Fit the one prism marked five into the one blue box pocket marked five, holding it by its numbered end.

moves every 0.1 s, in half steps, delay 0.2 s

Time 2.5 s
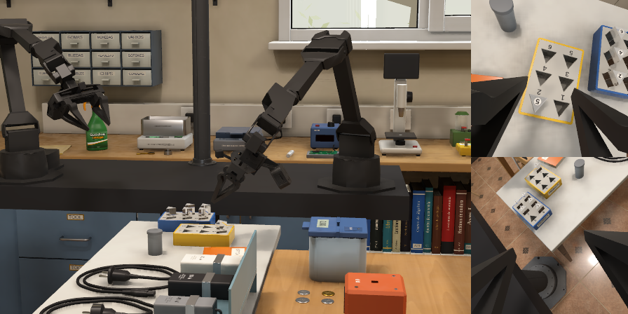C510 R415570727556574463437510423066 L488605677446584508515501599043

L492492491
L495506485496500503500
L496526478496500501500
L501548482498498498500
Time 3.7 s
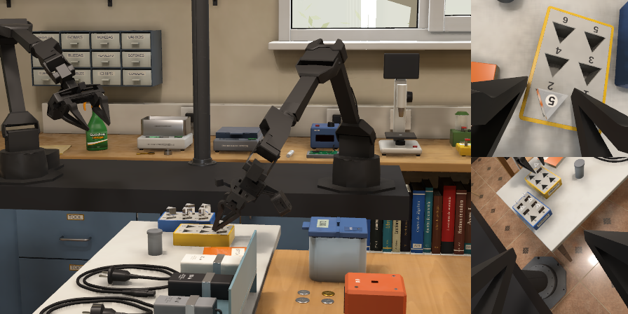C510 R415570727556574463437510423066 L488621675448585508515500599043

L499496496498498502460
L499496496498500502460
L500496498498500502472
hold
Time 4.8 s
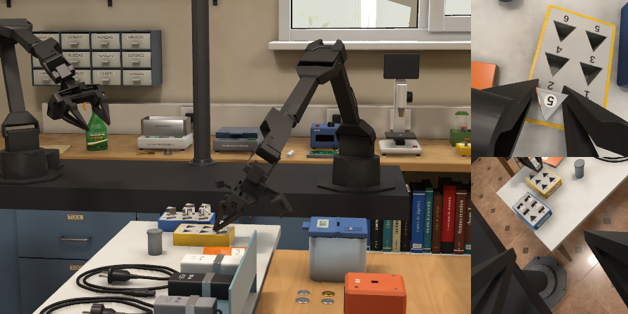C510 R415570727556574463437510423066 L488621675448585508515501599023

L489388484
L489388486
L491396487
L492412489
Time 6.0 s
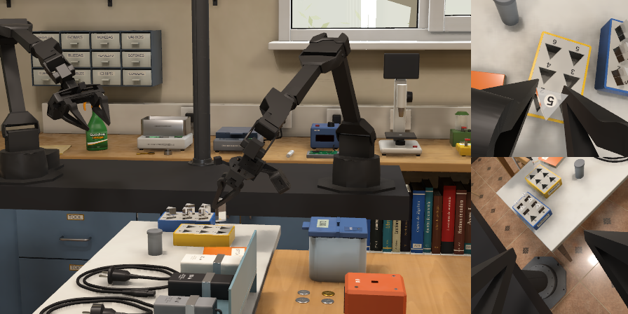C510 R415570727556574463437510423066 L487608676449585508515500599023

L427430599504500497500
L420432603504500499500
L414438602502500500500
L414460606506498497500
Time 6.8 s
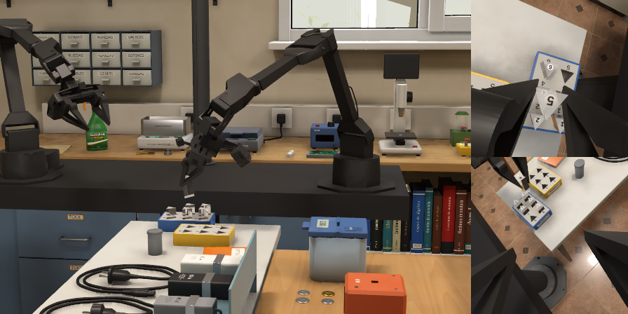C510 R415570727556574463437510423066 L466601706456589516510488599023

L469524542502500500500
L484522523
L492516512500500502500
hold
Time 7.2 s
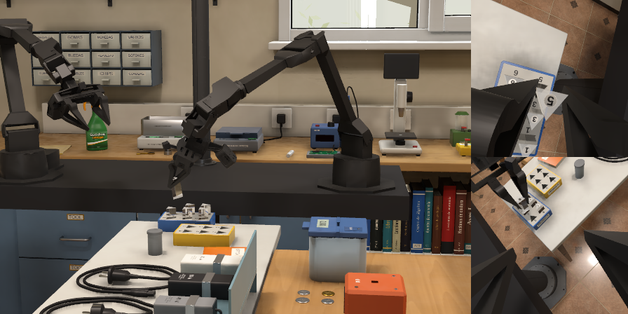C510 R415570727556574463437510423066 L459605716459589518510484598023

hold
hold
hold
L494514499498500502500
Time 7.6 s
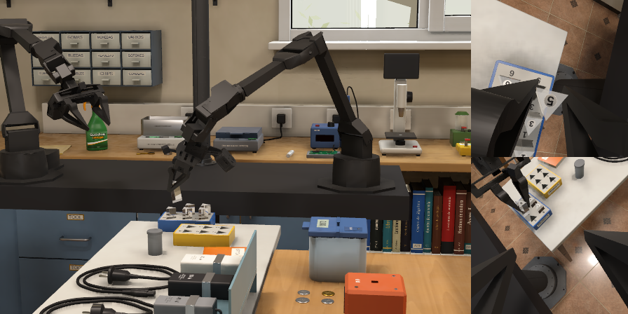C510 R415570727556574463437510423066 L459607717459589519510484598023

L492532500
L492542500
L494538499498498502500
L494526499
L496516501
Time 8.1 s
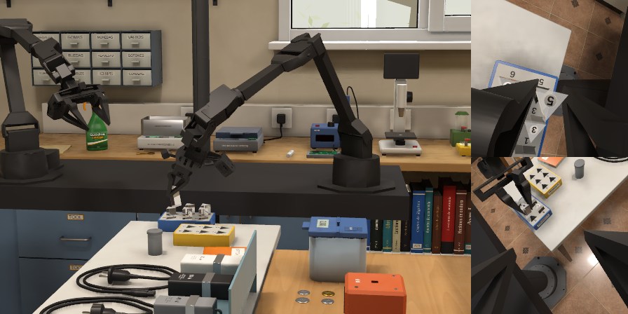C510 R415570727556574463437510423066 L458611717459589518510485598023

L496506501
hold
hold
L491494496499500504500
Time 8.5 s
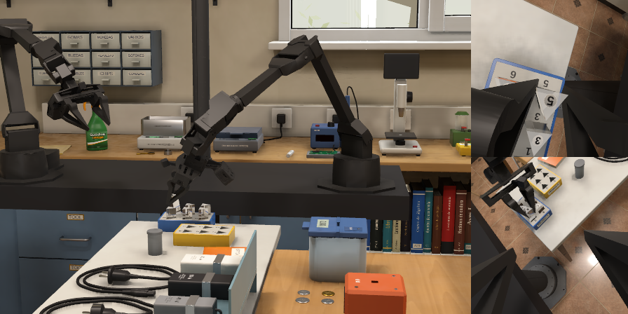C510 R415570727556574463437510423066 L458615717458589517509485598023

L488490490499500506500
L488488488
L490490488499500504500
L491490487
L492490489498500502500
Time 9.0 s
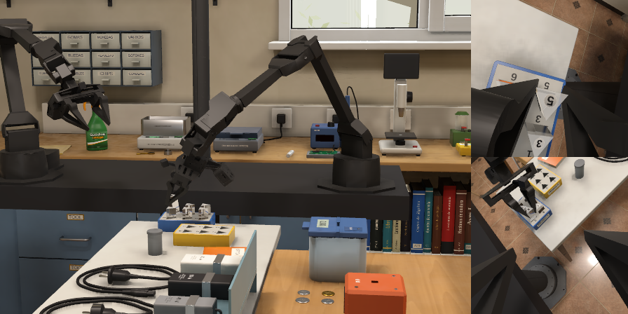C510 R415570727556574463437510423066 L458615716457589518510485598023

L490490490
L488492492
L491500498
L496506503496500503500
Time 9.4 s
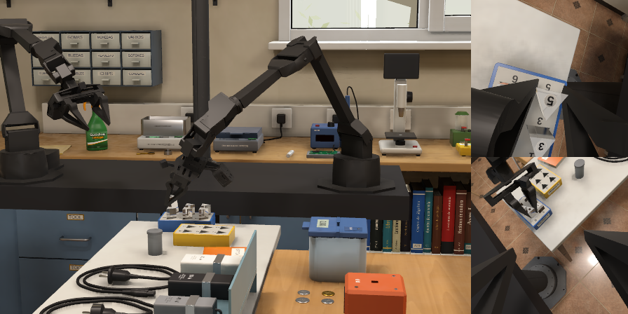C510 R415570727556574463437510423066 L457616716457589518510485598023

L496504503
hold
hold
L499498504498502502500
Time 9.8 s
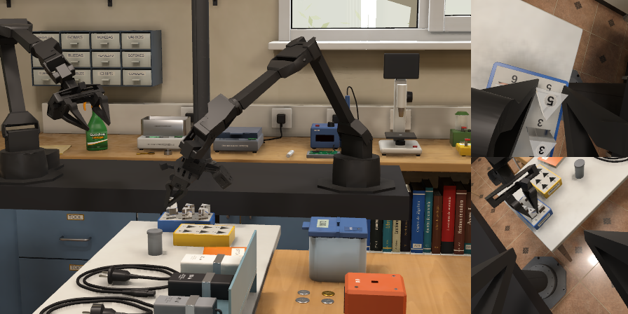C510 R415570727556574463437510423066 L457617715457589517509486599023

hold
hold
L494476501488502512500
L492460500478500523500
L492460501471500528500
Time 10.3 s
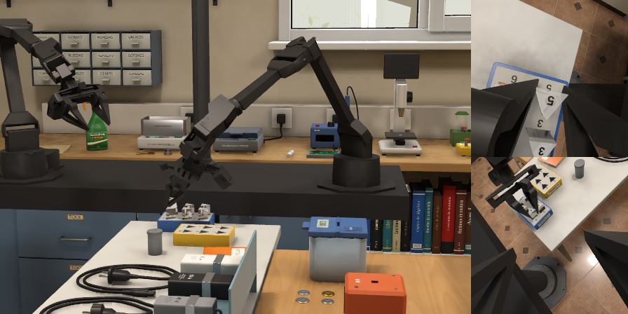C510 R415570727556574463437510423066 L457617715456588517510486599023

L494466501472500526500
L496486503479498518500
L500508502486498511500
L500512502
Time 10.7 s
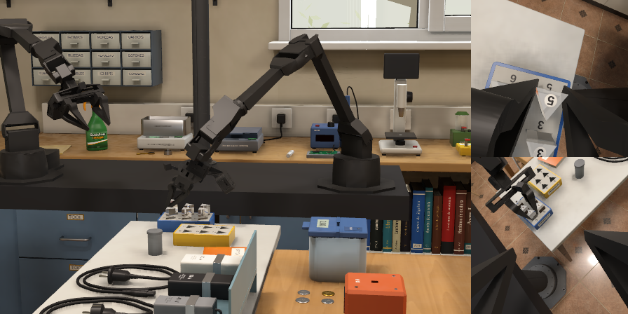C510 R415570727556574463437510423066 L457618716450586508511497599023

L500510500
L500508500498500502500
hold
hold
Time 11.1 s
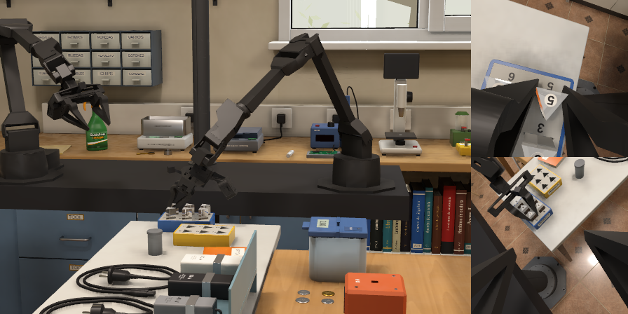C510 R415570727556574463437510423066 L457621716446584503510503599023

L498492498498500502510
L493478495497500505507
L490468492497500507500
L488460490496500509500
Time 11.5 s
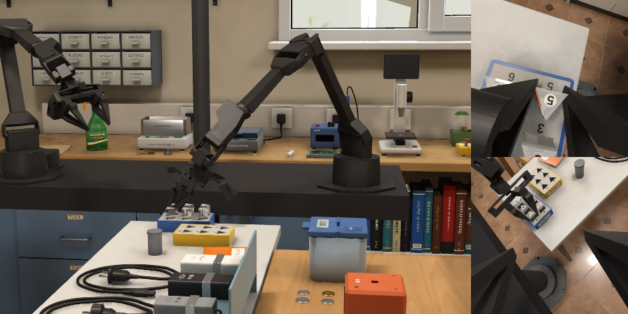C510 R415570727556574463437510423066 L457621717445584503511503599033

L486452488
L483442487494498511500
L483428487
L483410487
L488388488
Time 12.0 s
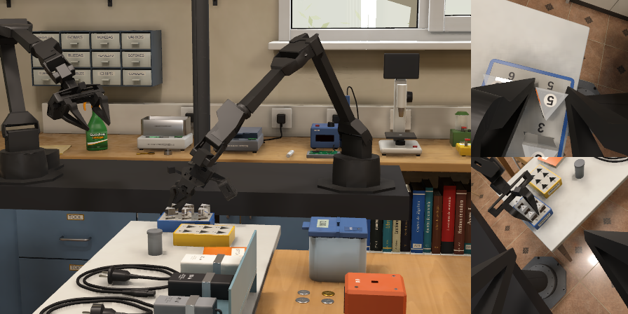C510 R415570727556574463437510423066 L457621716446584503511503599030

L494374491494500511536
L515364493496500509500
L538360495495500507500
L564362494495502507500
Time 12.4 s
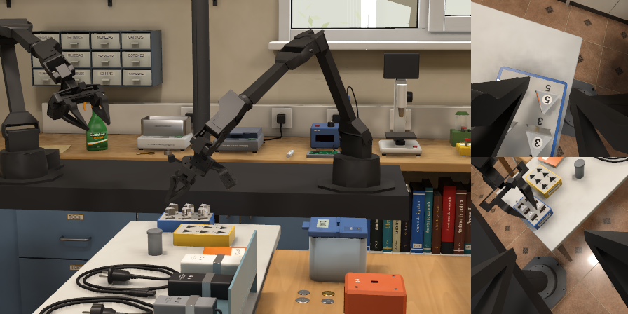C510 R415570727556574463437510423066 L458612716445584503510503599054

L584374494495502505500
L582392494
L570412495495500507500
L546434497
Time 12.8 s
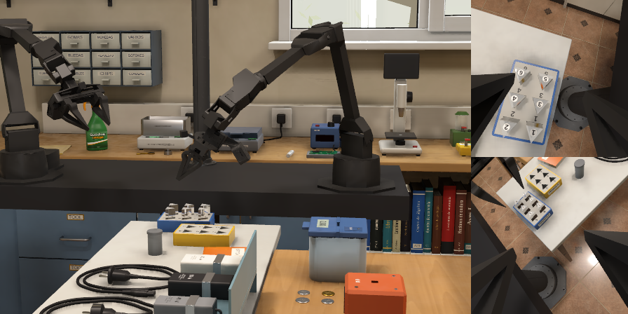C510 R415570727556574463437510423066 L467597716446584503511503599066

hold
hold
hold
hold
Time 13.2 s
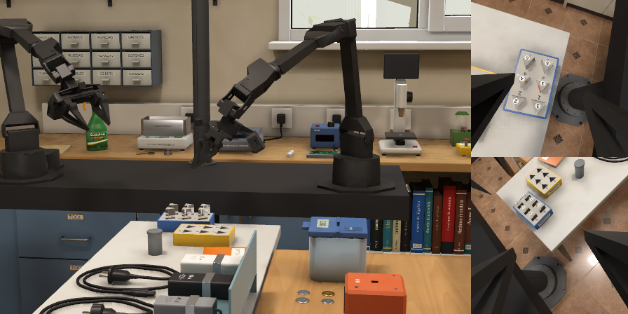C510 R415570727556574463437510423066 L475592715446584503511503599066

hold
hold
hold
hold
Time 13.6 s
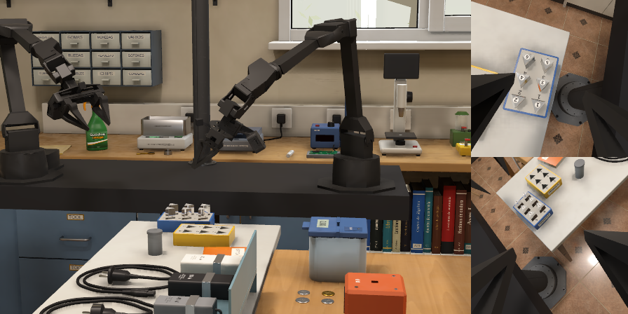C510 R415570727556574463437510423066 L475592716446584503511503599066

hold
hold
hold
hold
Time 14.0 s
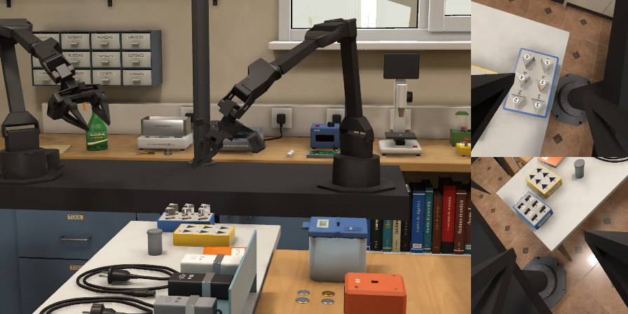C510 R415570727556574463437510423066 L475592716446584503511503599066

done
